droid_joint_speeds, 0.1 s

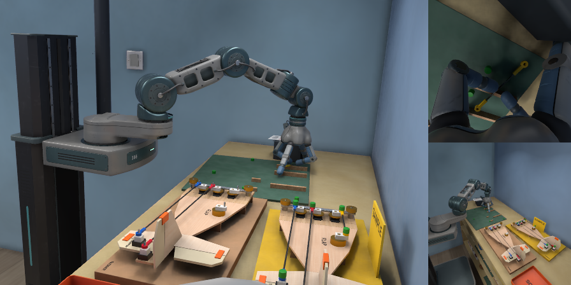R joints -11 -30 60 60 0 60 52, 611 361 810, 0 0 -100, 98 -20 0, 14, tips 0 -16 128, 124 0 139, 0 17 128, -124 0 138. Torso joints 576. Base. Camera 848 -1126 1254, -34 91 -24, 93 35 4

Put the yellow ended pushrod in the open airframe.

[0.07, -0.09, 0.06, -0.08, 0.00, 0.03, 0.02, 0.91, 0.000, 0.000, 0.000, 0.000, 0.000, 0.000, 0.000, 0.000, 0.000, 0.000, 0.000, 0.000, 0.002, 0.000, 0.000, 0.00]
